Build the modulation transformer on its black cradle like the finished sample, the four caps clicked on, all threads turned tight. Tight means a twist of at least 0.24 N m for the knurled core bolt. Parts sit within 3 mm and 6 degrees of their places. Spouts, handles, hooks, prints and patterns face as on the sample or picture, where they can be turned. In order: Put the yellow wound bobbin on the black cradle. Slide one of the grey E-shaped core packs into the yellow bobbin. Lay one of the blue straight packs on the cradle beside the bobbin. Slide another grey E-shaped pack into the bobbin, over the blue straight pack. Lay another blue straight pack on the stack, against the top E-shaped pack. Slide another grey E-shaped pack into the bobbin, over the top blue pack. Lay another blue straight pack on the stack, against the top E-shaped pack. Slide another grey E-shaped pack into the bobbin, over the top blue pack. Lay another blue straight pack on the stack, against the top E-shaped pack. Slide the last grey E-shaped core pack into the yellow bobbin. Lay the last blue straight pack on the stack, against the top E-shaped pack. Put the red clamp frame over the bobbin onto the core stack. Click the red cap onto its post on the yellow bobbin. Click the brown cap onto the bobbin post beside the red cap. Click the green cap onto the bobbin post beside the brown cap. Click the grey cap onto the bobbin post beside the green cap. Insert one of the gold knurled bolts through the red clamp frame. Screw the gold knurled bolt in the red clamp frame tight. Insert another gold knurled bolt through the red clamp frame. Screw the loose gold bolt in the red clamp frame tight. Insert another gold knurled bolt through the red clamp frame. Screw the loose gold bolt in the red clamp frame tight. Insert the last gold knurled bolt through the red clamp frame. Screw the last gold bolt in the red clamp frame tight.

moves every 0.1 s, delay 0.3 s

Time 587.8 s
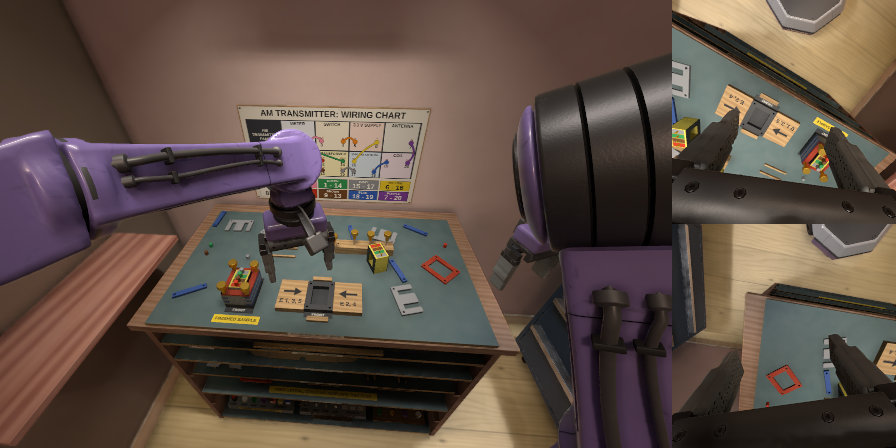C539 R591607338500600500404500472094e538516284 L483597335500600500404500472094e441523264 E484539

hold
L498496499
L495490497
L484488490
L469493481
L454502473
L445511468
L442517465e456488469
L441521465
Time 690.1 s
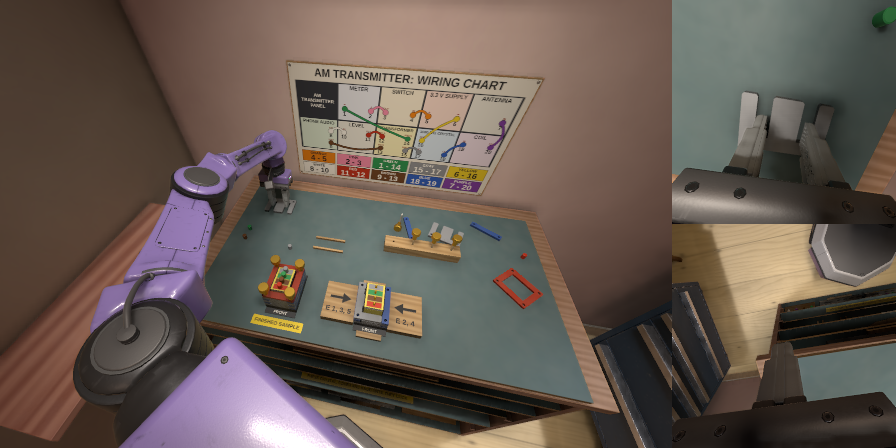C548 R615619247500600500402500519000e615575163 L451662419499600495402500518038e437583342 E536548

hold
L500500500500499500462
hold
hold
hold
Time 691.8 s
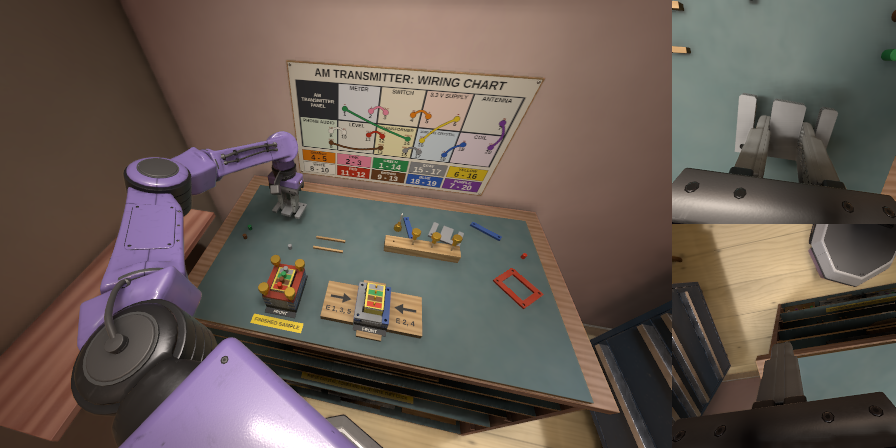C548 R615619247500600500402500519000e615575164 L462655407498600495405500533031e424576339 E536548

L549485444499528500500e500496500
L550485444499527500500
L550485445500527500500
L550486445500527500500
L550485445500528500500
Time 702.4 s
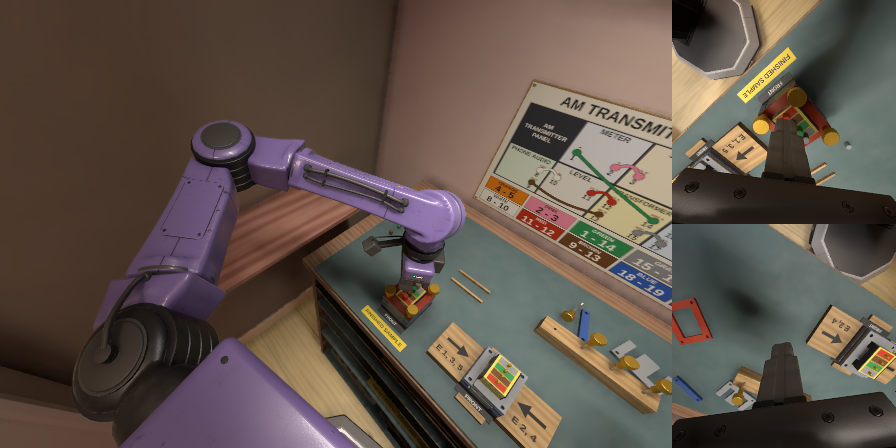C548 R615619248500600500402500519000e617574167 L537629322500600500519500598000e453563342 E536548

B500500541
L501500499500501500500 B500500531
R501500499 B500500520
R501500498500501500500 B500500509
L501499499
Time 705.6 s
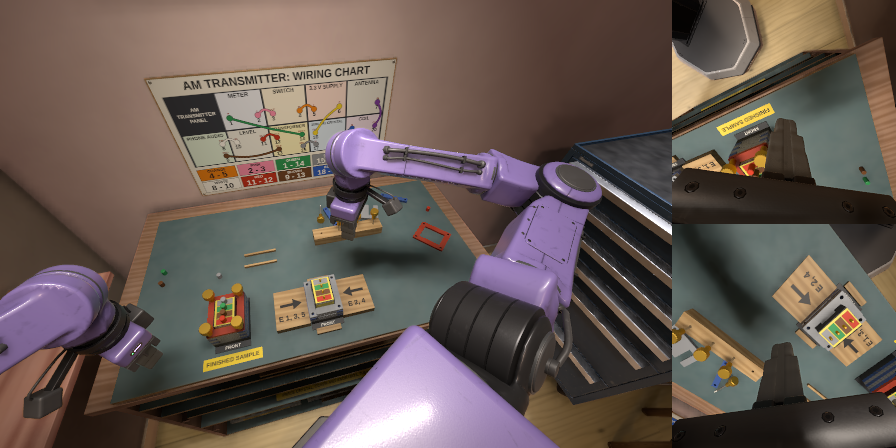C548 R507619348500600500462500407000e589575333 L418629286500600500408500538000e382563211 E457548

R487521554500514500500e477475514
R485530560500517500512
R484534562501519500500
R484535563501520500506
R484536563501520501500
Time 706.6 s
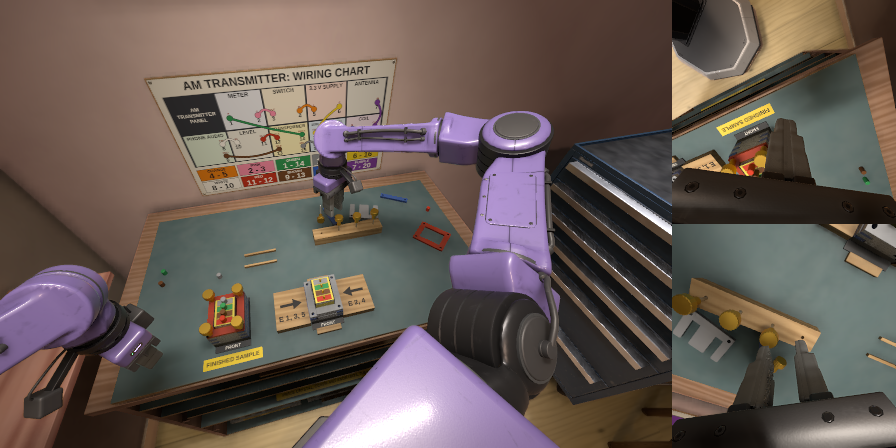C548 R498634383501600499433499426026e568559343 L419629286500600500408500538000e382563211 E457548

R485537555501517501500
R488536547501513501500
R491531532501508501500
R495524519
R497516509
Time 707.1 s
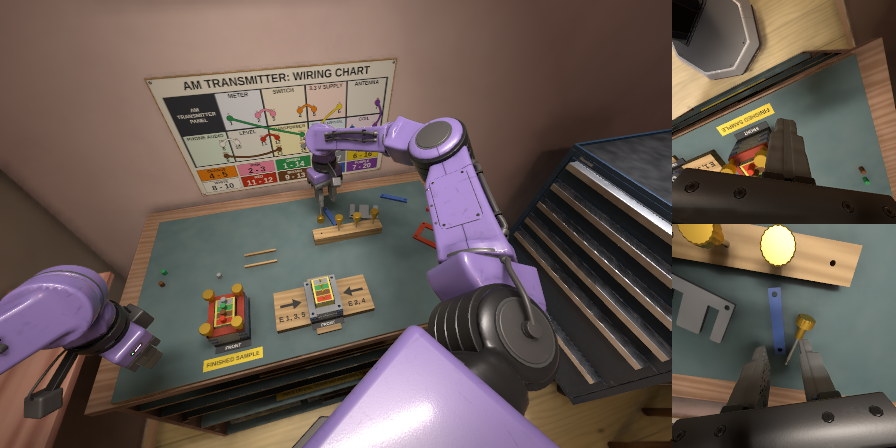C548 R491649410501600499415500447034e544565349 L419629286500600500408500538000e382563211 E457548

R499509504
R500505502
hold
hold
hold
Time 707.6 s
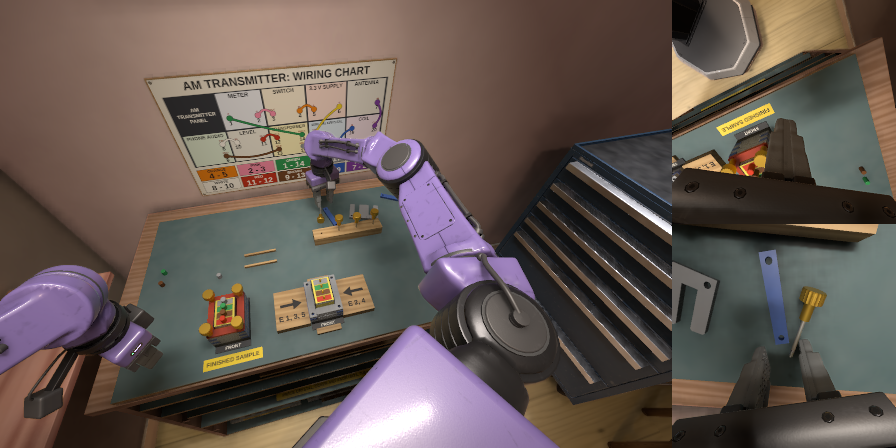C548 R489657416500600500413500451034e532575350 L418629286500600500408500538000e382563211 E457548

hold
R501504499500502500500
R501509499500503500500
R501514499500504500500
R500515500
R500513500501502500500
R500509500
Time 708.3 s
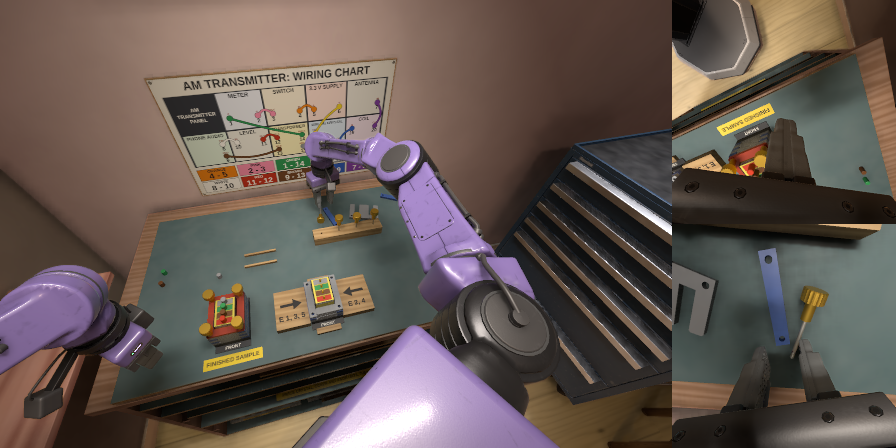C548 R489659416500600500412500452034e532576350 L418629286500600500408500538000e382563211 E457548

hold
R501508500500500499466
R501508500499500499500
hold
hold
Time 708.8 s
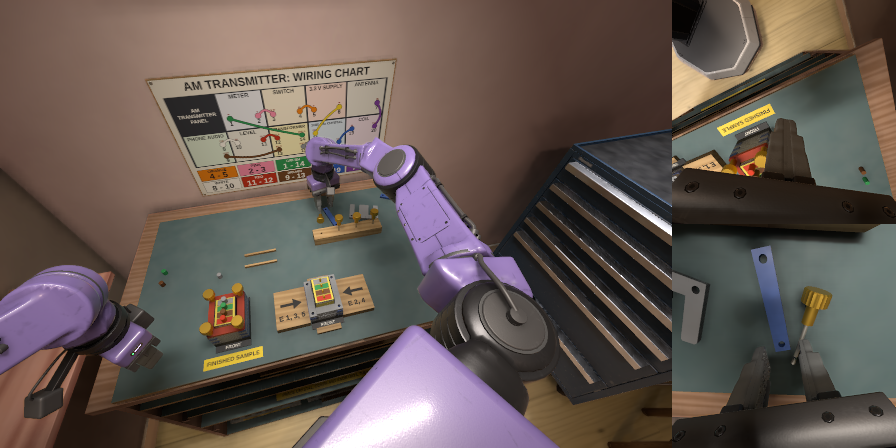C548 R489662417500600501411500455034e531578350 L418629286500600500408500538000e382563212 E457548

hold
hold
R501508502501500500534
hold
hold
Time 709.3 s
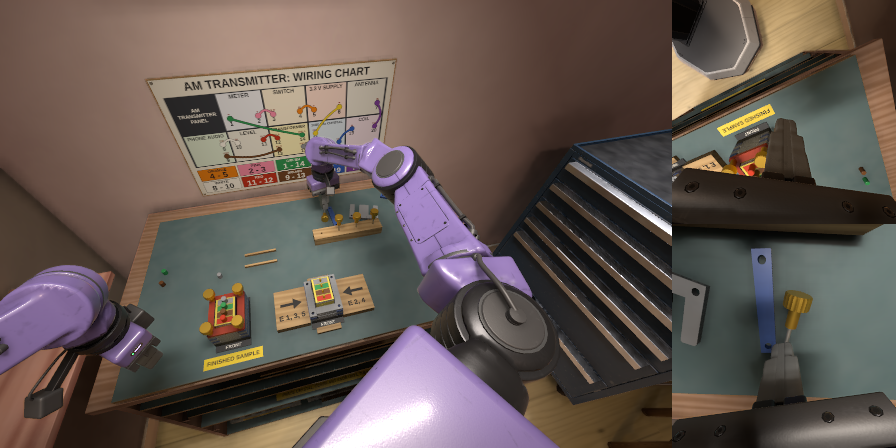C548 R489662417500600500411500455000e530578350 L418629286500600500408500538000e382563212 E457548

hold
R501504500
R501497500
R501492500
R500487500
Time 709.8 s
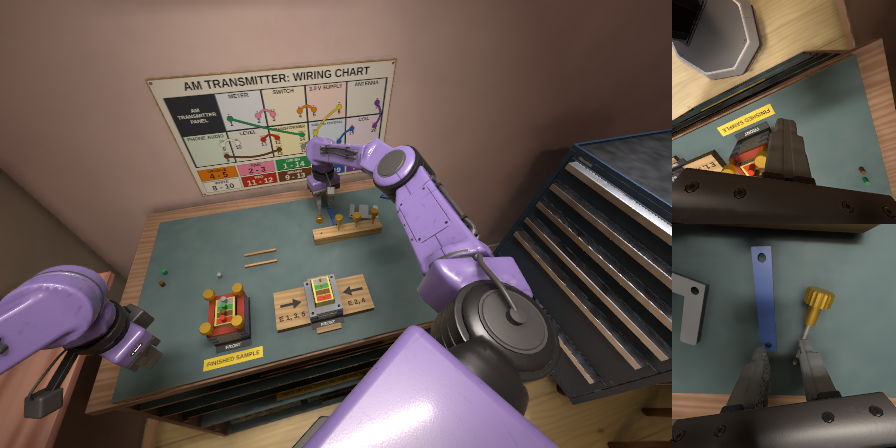C548 R489662417499600500411499455034e531578350 L418629286500600500408500538000e382563212 E457548

R500485500
hold
hold
hold
hold
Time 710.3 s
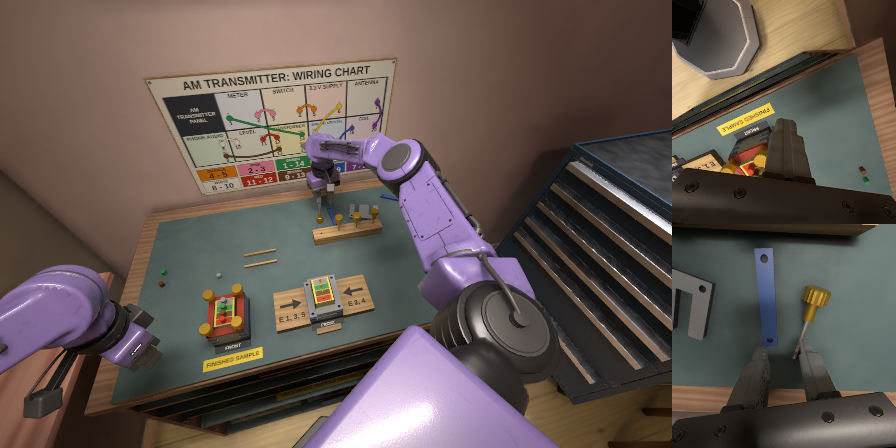C548 R490658416500600501411500455034e532575350 L418629286500600500408500538000e382563211 E457548

hold
R504503501500506500500
R508507503500511500500
R511513504500514500500
R510516504500513500500
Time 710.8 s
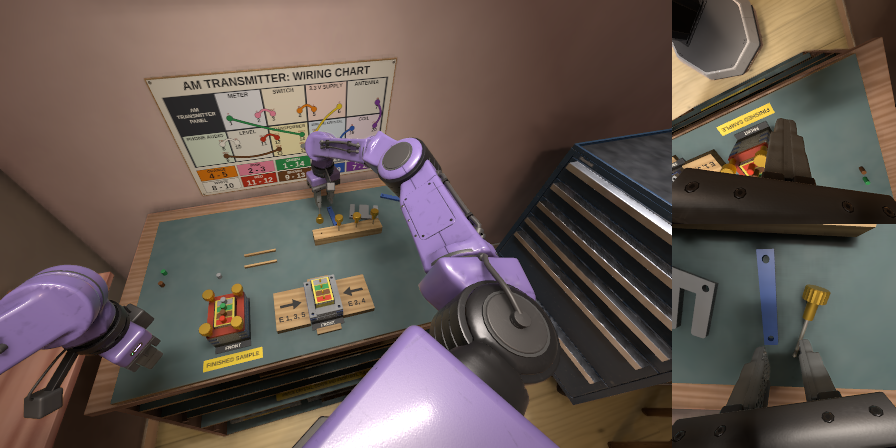C548 R490658416500600501411500455034e533574350 L418629286500600500408500538000e382563211 E457548

R507515502
R503511501
R501506500
hold
hold
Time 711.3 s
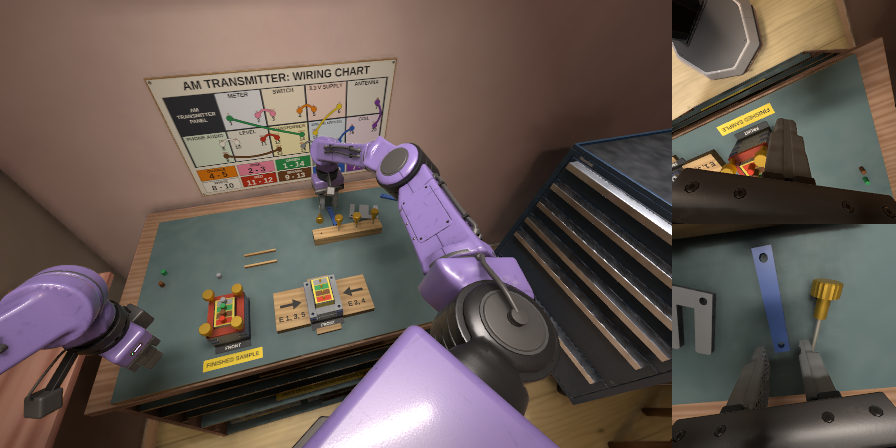C548 R493662418500600500405500469034e532577350 L418629286500600500408500538000e382563211 E457548

R501504500499500499466
hold
hold
hold
hold
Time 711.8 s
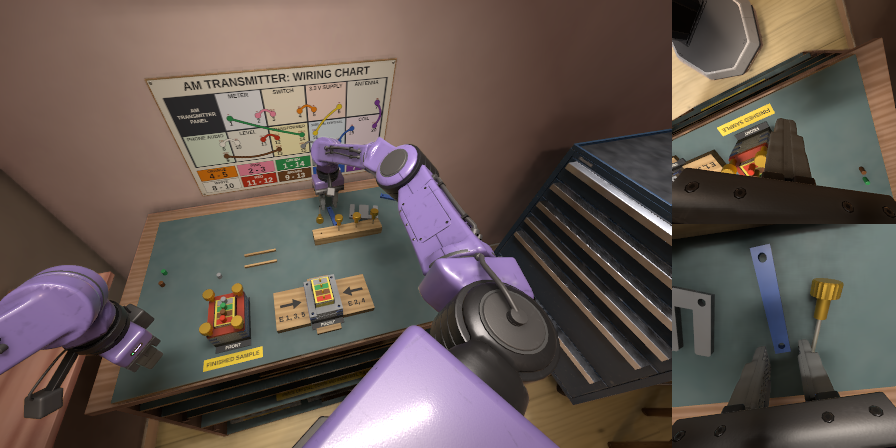C548 R493663418500600501405500470017e532577350 L418629286500600500408500538000e382563212 E457548

hold
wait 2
R500494500
R500485500
R499467500e513481500
R500452499
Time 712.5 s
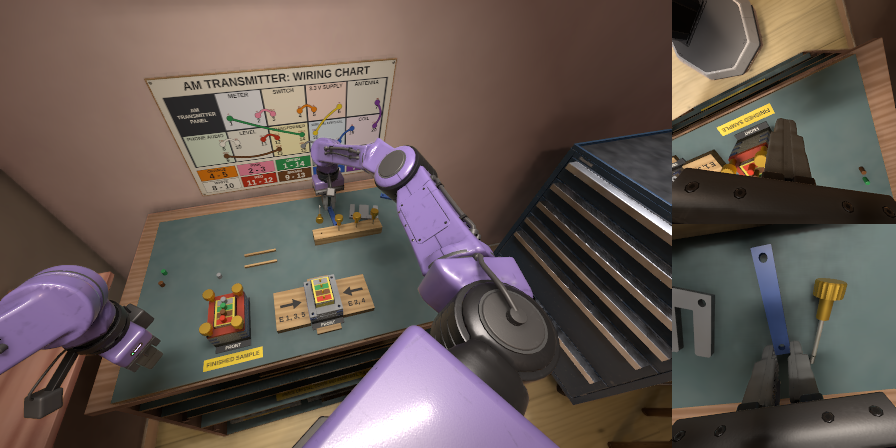C548 R493663418500600500405500470015e532578350 L418629286500600500408500538000e382563212 E457548

R500439498
R499435495
R496445481
R493460463499501500500
R490478446e539471492
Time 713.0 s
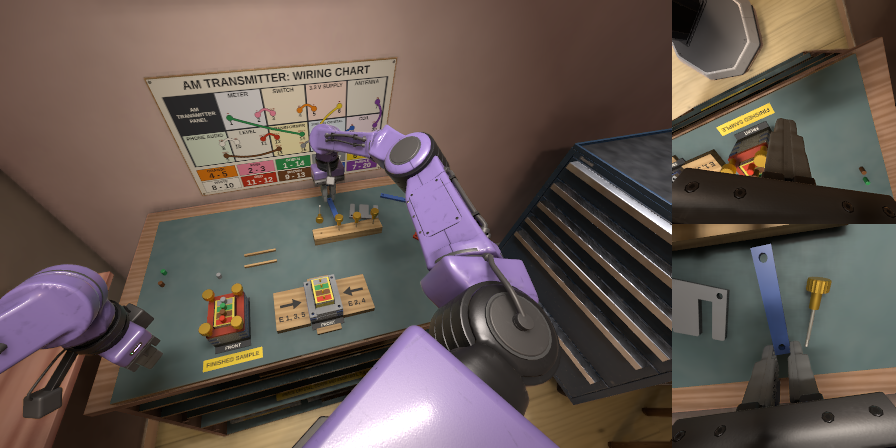C548 R493651418500600501405500470015e536570350 L419629286500600500408500538000e382562211 E457548

R489490436499502500500e538478492
R487498431e533484492
R486501430499502500500e526486492
R486502430e520487492
R486502430499502500500e516489493
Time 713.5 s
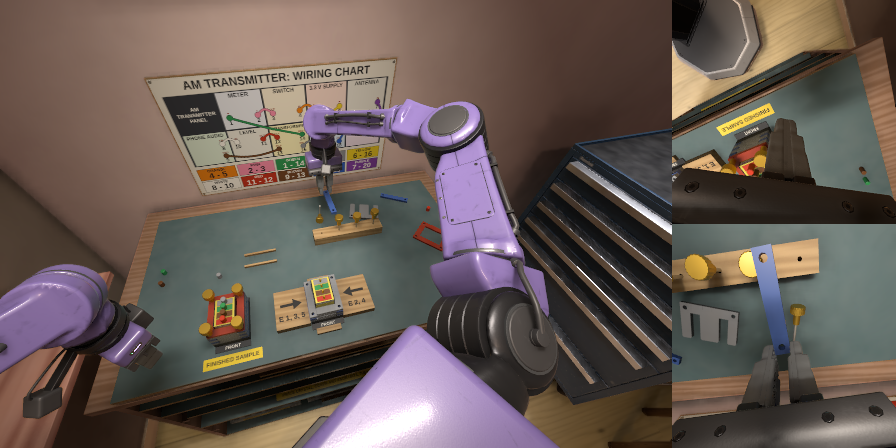C548 R491635404500600501404500471015e548557347 L418629286500600500408500538000e382563211 E457548

R486502429
R487502429
R487502429499501500500
R487503430499502500500e496488496
R486505431e490488497
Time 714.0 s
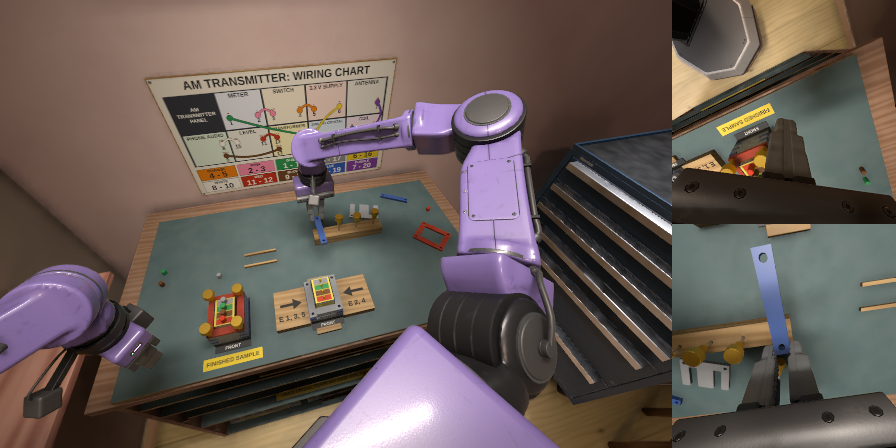C548 R485636377500600501404500473015e557552344 L419629286500600500408500538000e382563211 E457548

R487511435e485490499
R491523450499501500500e480497502
R495534468e480505506
R498535485e483510507
R499528495e488510506
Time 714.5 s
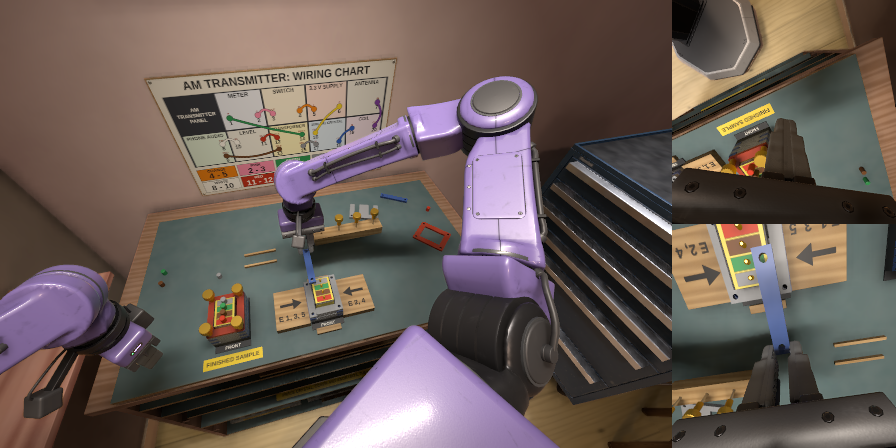C548 R480637350500600501403500475015e555547343 L418629286500600500408500538000e382563211 E457548

R500517499
R500509499
hold
hold
hold
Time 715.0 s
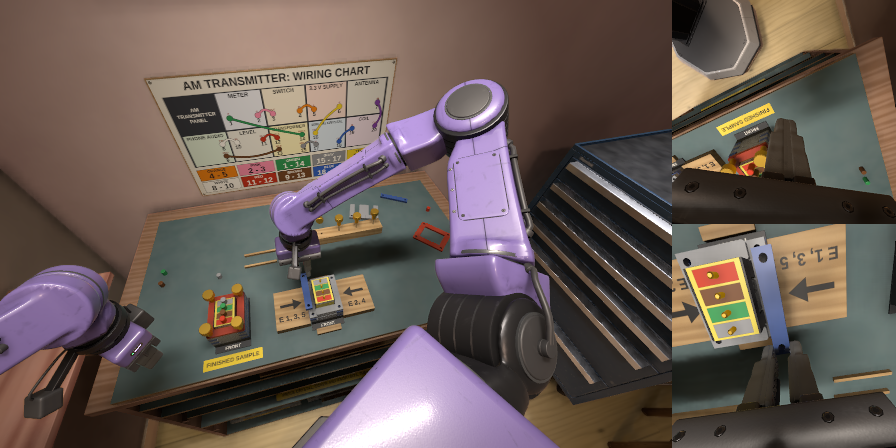C548 R478649342500600500403500476015e549549344 L419629286500600500408500538000e382563211 E457548

hold
R502504501
R504507501
R505509501
R504508501
hold
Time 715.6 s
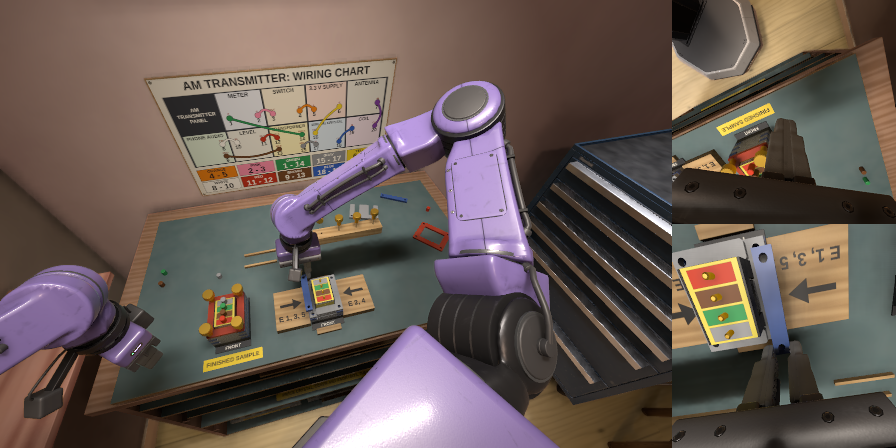C548 R478650342500600500403500476015e549549345 L418629286500600500408500538000e382563211 E457548

hold
hold
R500500500501500499510
R500501500501500499507
hold
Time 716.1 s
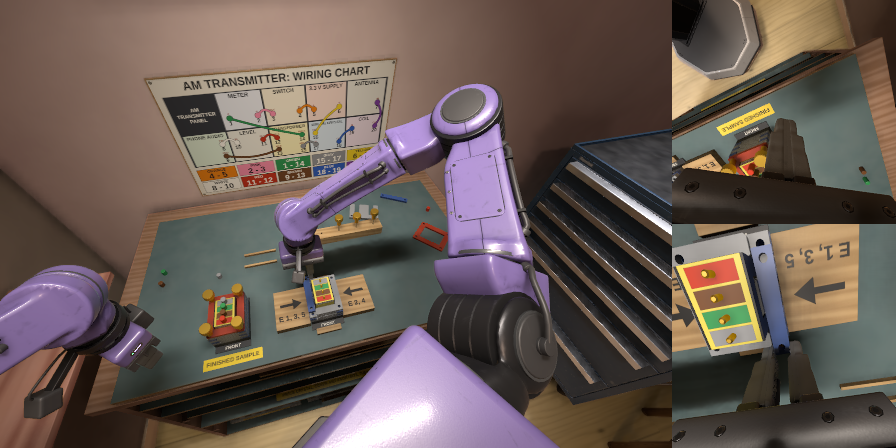C548 R480653342500600500403500476015e549551345 L418629286500600500408500538000e382563211 E457548

R499500503500500500500
R499500505
R498501508
R498501508
R498501506
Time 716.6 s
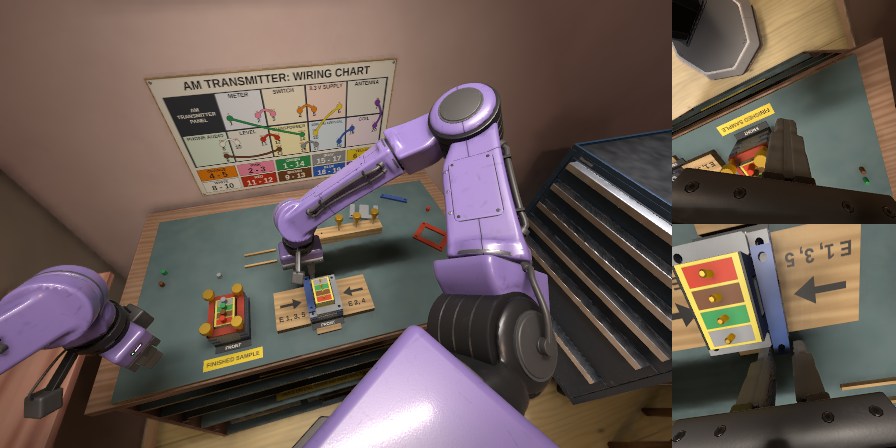C548 R480653342501600501403501476022e548550345 L419629286500600500408500538000e382563211 E457548

hold
R500500501
R500500500500500500478
hold
hold
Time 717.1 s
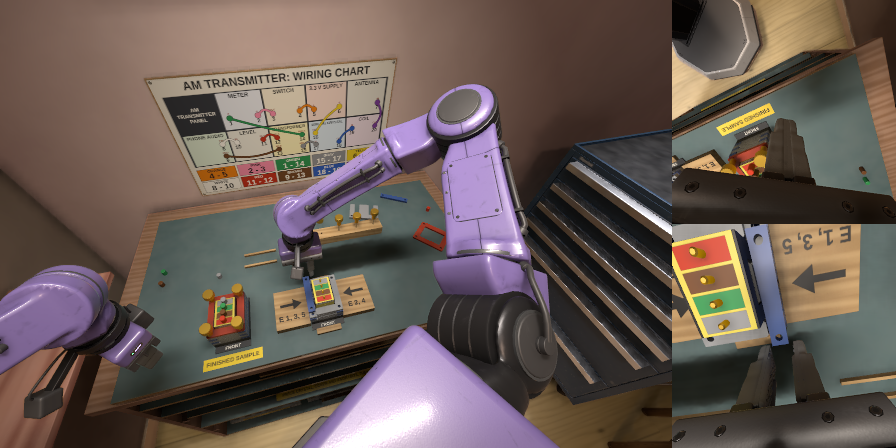C548 R479653345501600500403501476022e548551345 L419629286500600500408500538000e382563211 E457548

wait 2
R501500497
R502500495
R502500492
R502500492e504502500
R502499493e504502500
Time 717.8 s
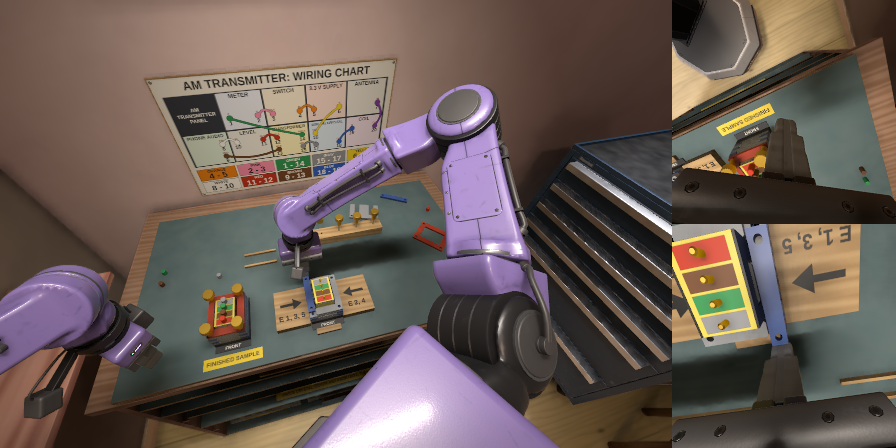C548 R479653345501600500403501476000e548551345 L419629286500600500408500538000e382563211 E457548

R501499494e503502500
R501500496e501500500
Re500499500
hold
hold
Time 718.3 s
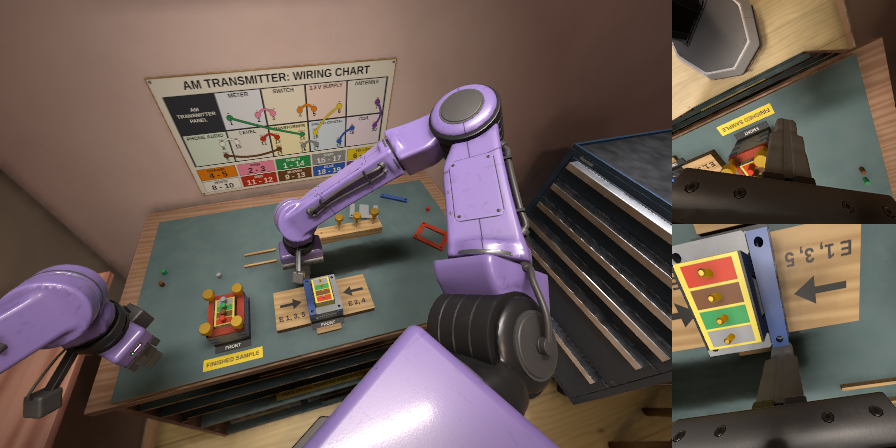C548 R480653342500600500403501476000e549551345 L419629286500600500408500538000e382563211 E457548

R500493503
R499485506
R502472512
R507465516500497500500
R515467526499482500500e535504495
R523476534499465500513e539516497
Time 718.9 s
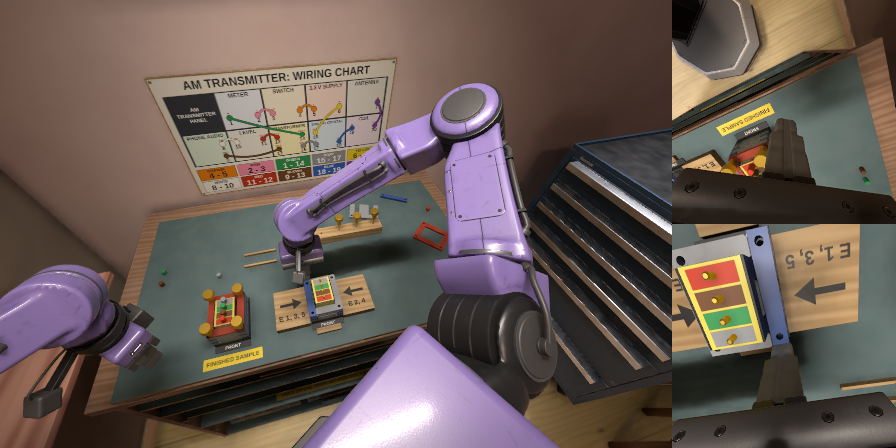C548 R480653342501600500403501476000e549550345 L419629286500600500408500538000e382563211 E457548

R528487542499450499500e540524498
R530494545499443499500e534526498
R530496546499440499500e529525497
R530497546500440499509e524524497
R531497545500440498500
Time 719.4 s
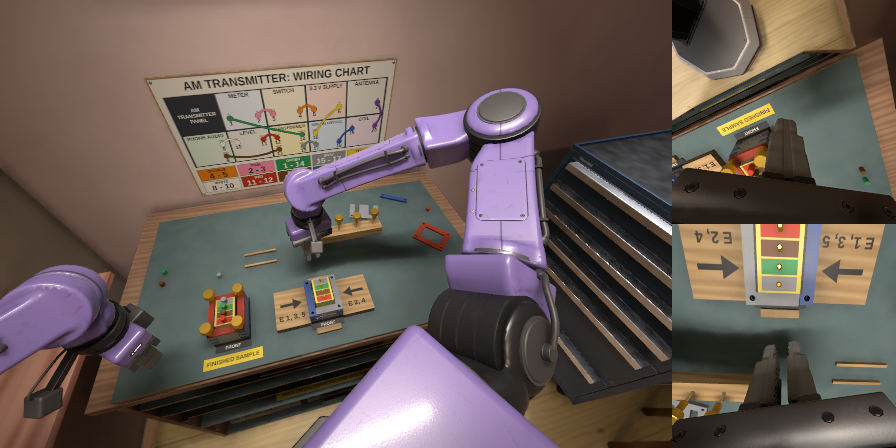C548 R485641353500600500414500449013e562552343 L418629286500600500408500538000e382563211 E457548

R531497546501440498500
R531497546501439498500
R530497547501439499509
R530497546501439499500
R530496546501439499500
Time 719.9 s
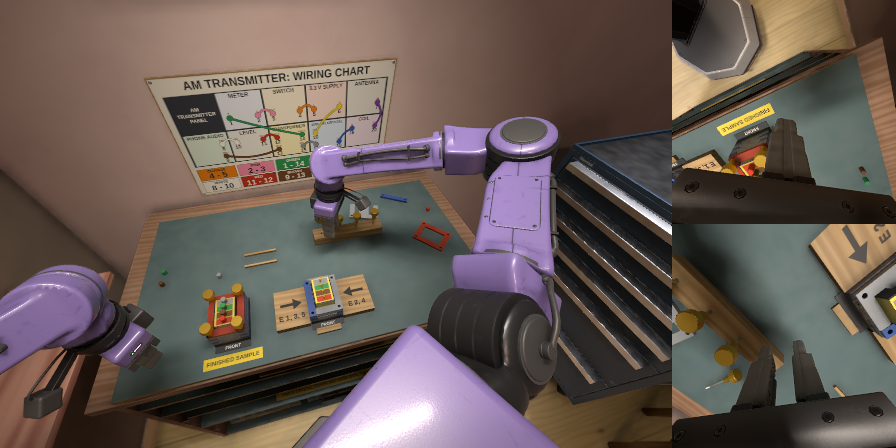C548 R496639369501600499470500405022e572561342 L419629286500600500408500538000e382563211 E457548

R530496546501439498500
R530497546501440499507e503510500
R529499546501440499500
R529504545502441499500
R527515542502449499500
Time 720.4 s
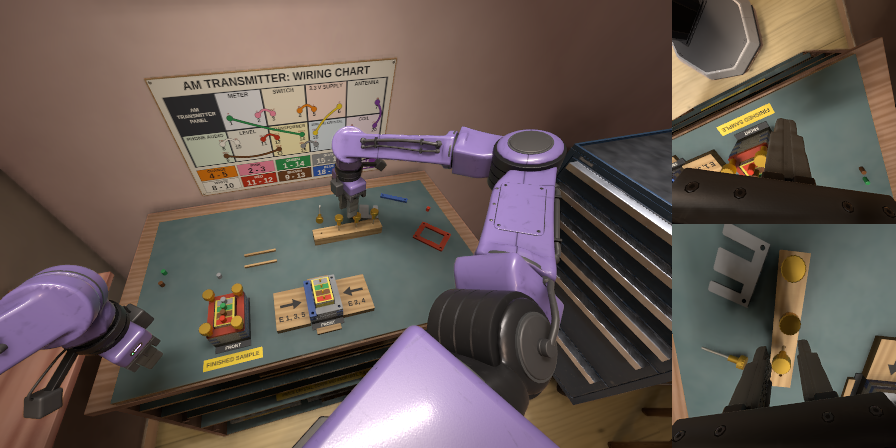C548 R509638389502600502558500418031e575565341 L418629286500600500408500538000e382563211 E457548

R524527537502459500500
R517540527501475500500
R510547517501487500500
R504543508
R501534503
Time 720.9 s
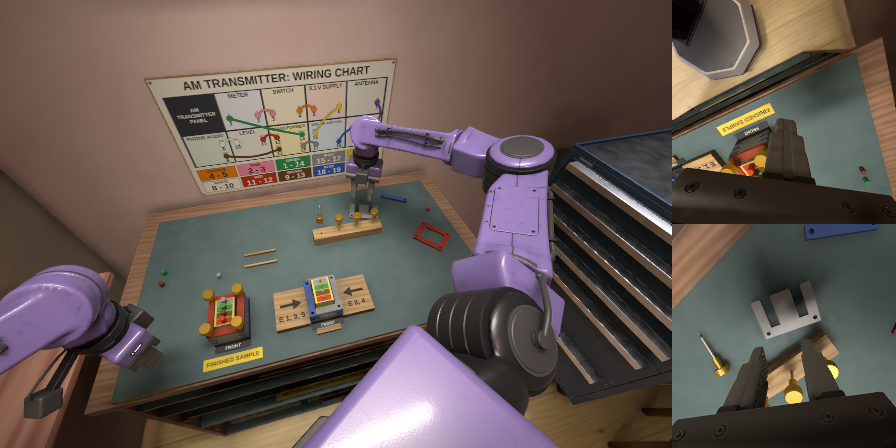C548 R521641407501600504598500479038e573568342 L418629286500600500408500538000e382563211 E457548

R500521500
R500512500
hold
hold
hold
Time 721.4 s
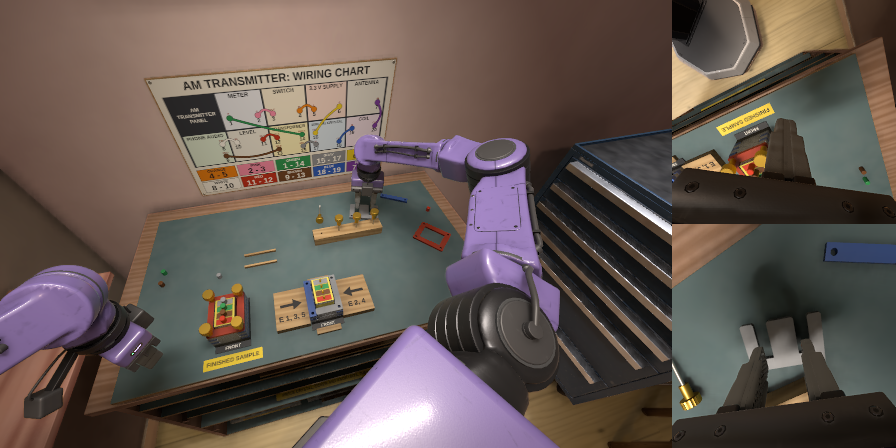C548 R524657411500600505600500491038e569571345 L419629286500600500408500538000e382563211 E457548

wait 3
R499504499
R499509499500499500500
R500514499
R500515500
R500512500
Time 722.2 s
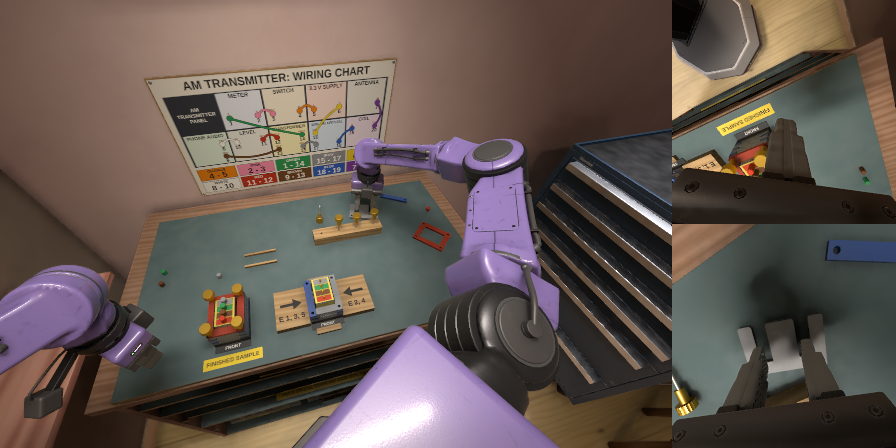C548 R523658411500600505600500491038e568571345 L418629286500600500408500538000e382563211 E457548

R500509500
hold
hold
hold
R500500500500500500462
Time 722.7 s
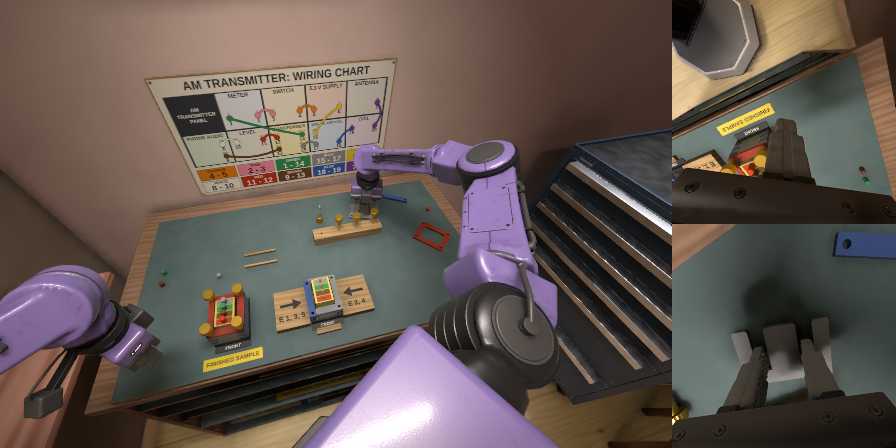C548 R523663411500600505600500492038e566573346 L418629286500600500408500538000e382563211 E457548

hold
hold
hold
hold
hold
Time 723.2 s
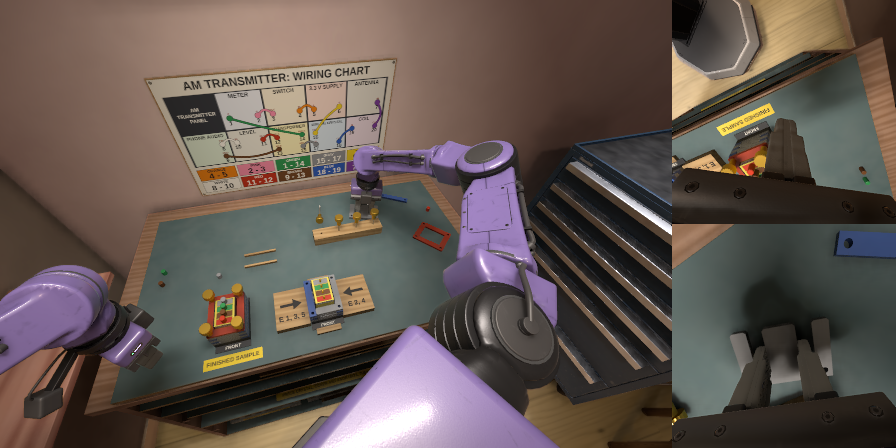C548 R523664411500600505600500492032e566573346 L418629286500600500408500538000e382563211 E457548

R500492500
R500482500
R500465500
R499449498e517490492
R496438493e520490490
R492435485500502500500
R484445471500509500500
R476460457500517500500
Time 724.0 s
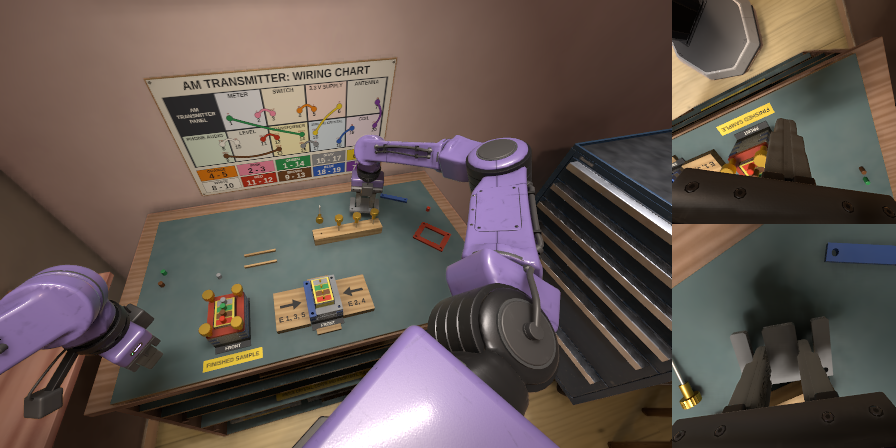C548 R523653411500600505600500491032e569571344 L418629286500600500408500538000e382563211 E457548

R469477445500523500500
R466489439500526500500
R465496436499527500500
R464499436499528500500
R464500436499528500500
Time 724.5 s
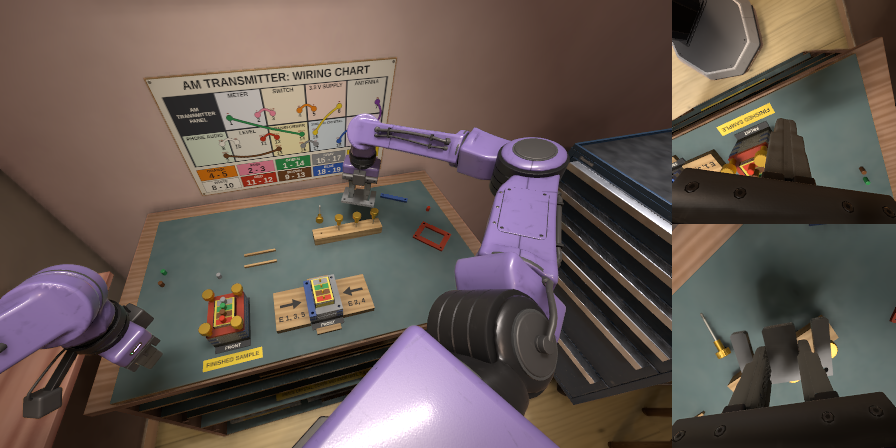C548 R516635397501600506597501474032e577568340 L418629286500600500408500538000e382563211 E457548

R464500436499528500500e489492505
R464501435499528500500
R464501435500528500500
R465501435500528500500
R465501435500528500500
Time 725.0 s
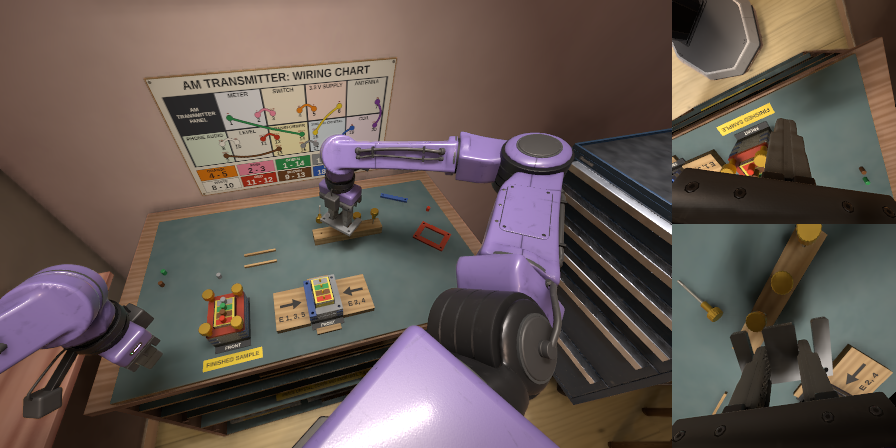C548 R501635373503600505580500440032e577566340 L418629286500600500408500538000e382563211 E457548

R465501435499528500500e463475509
R465501435499528500500e457474508
R465505435499528501500e451474506
R466511438499527501500e447478505
R471522447499521501500e448488505
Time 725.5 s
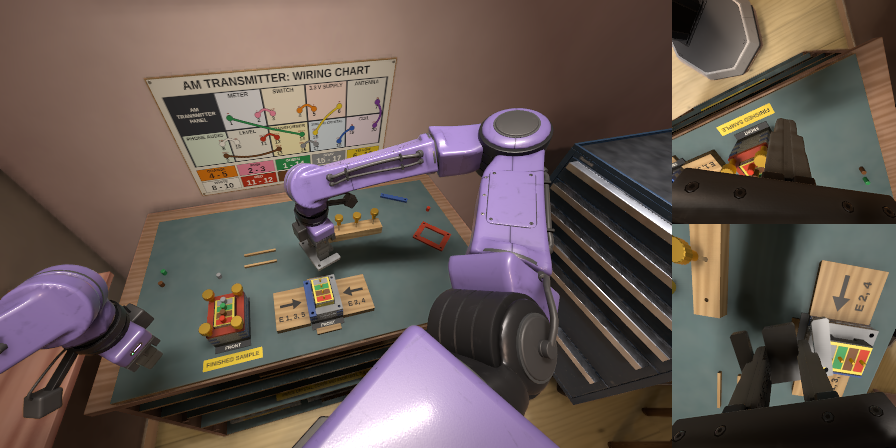C548 R488636348505600504552501415032e567558343 L418629286500600500408500538000e382563211 E457548

R478531459499513500500
R487532474
R494527487
R498517495500501501500
R500510498
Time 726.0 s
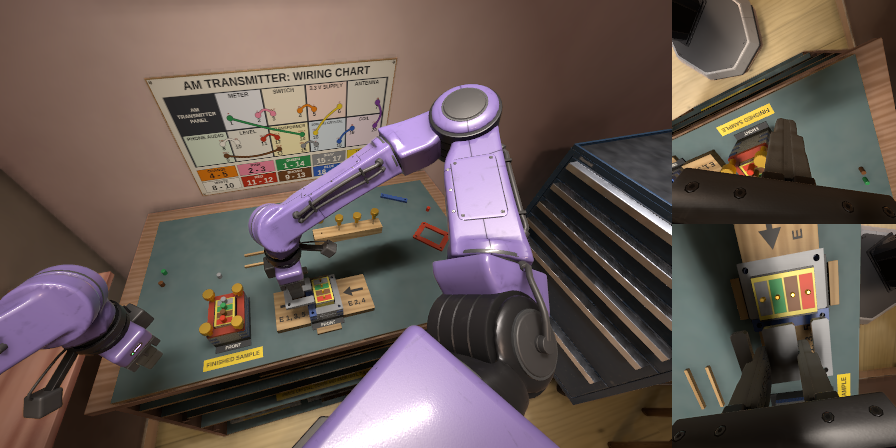C548 R476643327505600502525500403032e547551346 L419629286500600500408500538000e382563211 E457548

hold
hold
hold
hold
R502501500
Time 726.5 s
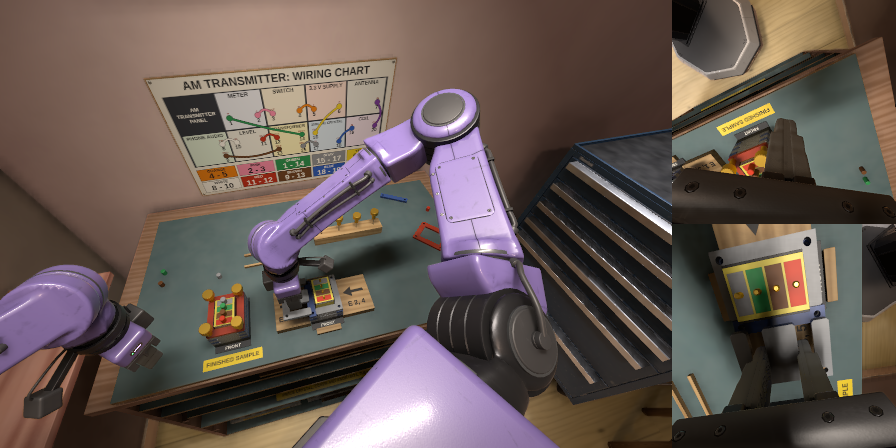C548 R475649325505600502524500403032e541553346 L418629286500600500408500538000e382563211 E457548

R505503501
R508504502
R510503503
R512501503
R513500503
R513500502
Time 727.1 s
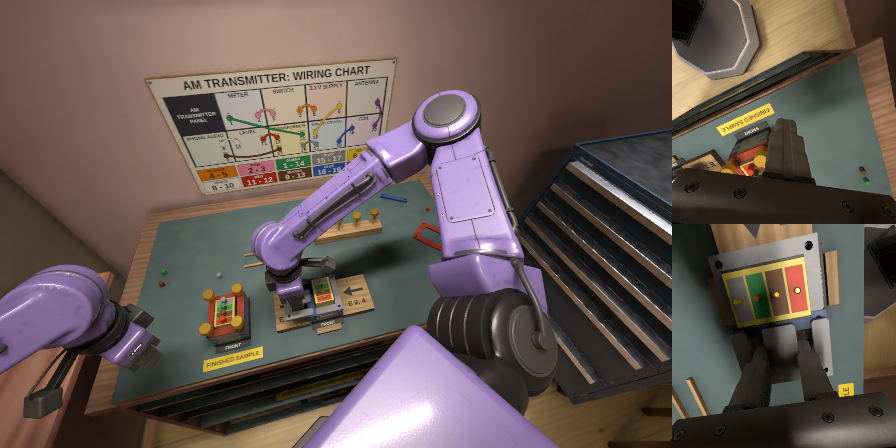C548 R476651325505600502524500403032e542553347 L419629286500600500408500538000e382563211 E457548

R512500502
R510500502
R508500502e511505500
hold
hold
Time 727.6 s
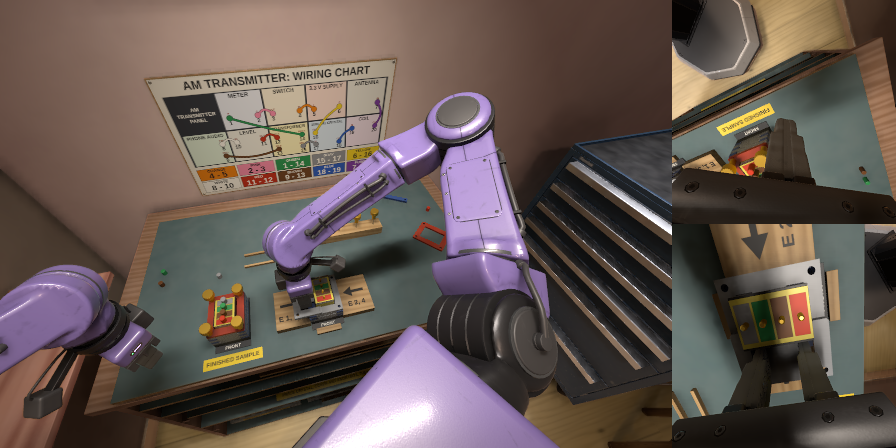C548 R481651326505600501524500403032e547554347 L418629286500600500408500538000e382563211 E457548

hold
hold
R501501500500500500510
R501501500500500500506
hold
hold
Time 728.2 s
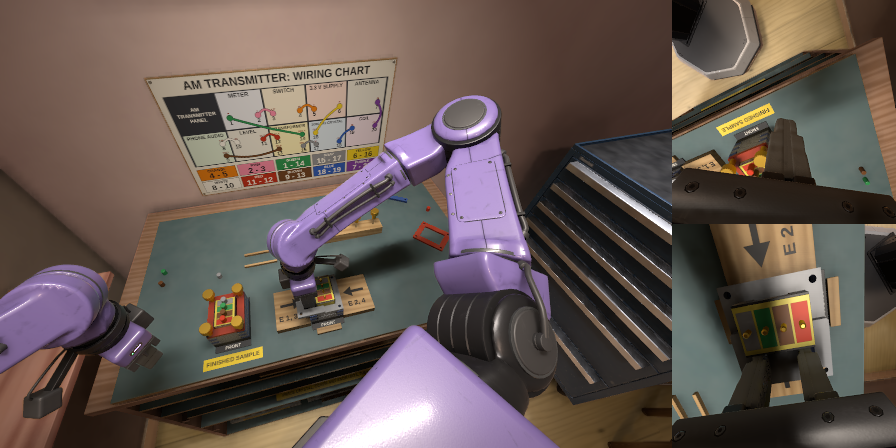C548 R483651327505600501524500403032e550555347 L419629286500600500408500538000e382563211 E457548

hold
hold
hold
hold
hold
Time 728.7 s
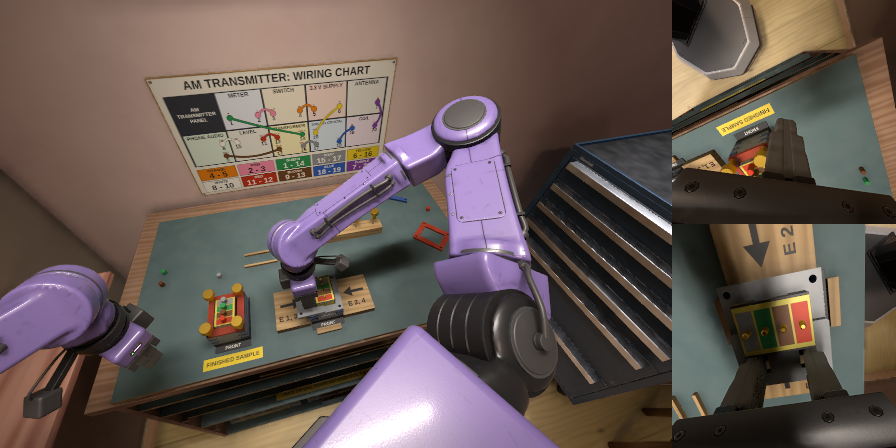C548 R483651327505600501524500403037e550555347 L419629286500600500408500538000e382563211 E457548

hold
R501495500
R501491500
R501489500
R499490500500500500487
R492494498500500501500
R483497496500500502482
R472499493499500503500
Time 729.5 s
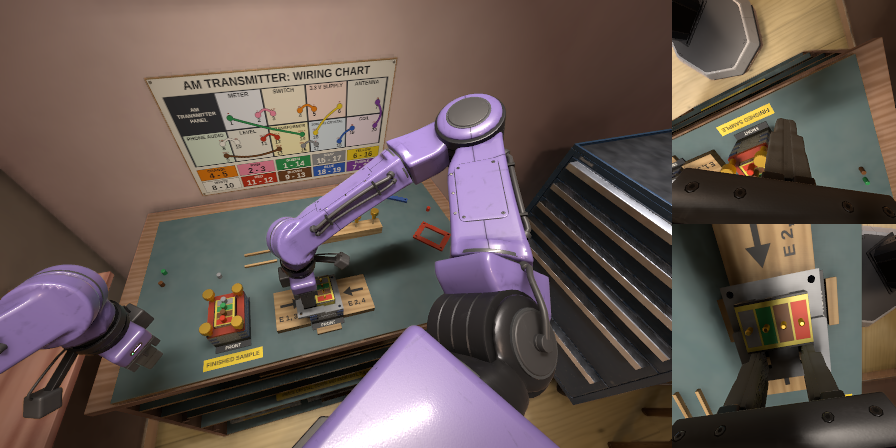C548 R483649327505600501524500403038e551554346 L419629286500600500408500538000e382563211 E457548

R466500491499500503494
R469499492499500503500e474500501
R477500494
R488504497
R495509499
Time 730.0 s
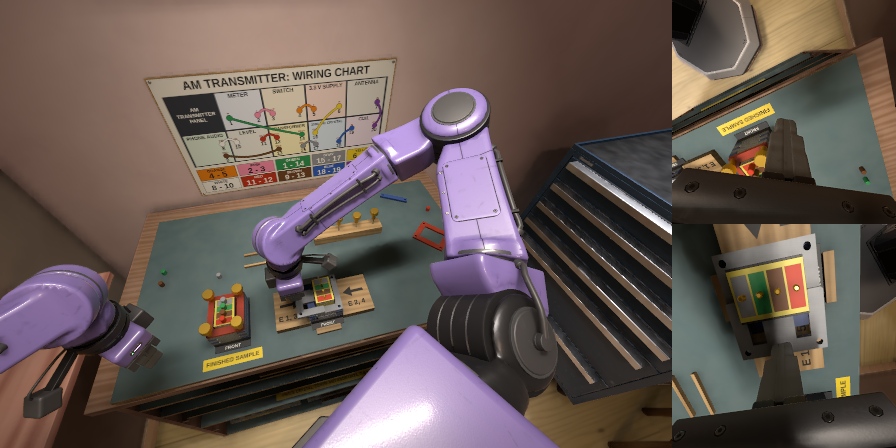C548 R474648325502600501524500403000e545552346 L419629286500600500408500538000e382563211 E457548

R500510500500500501500
R501509500
R505505501
R509503501
R513500503
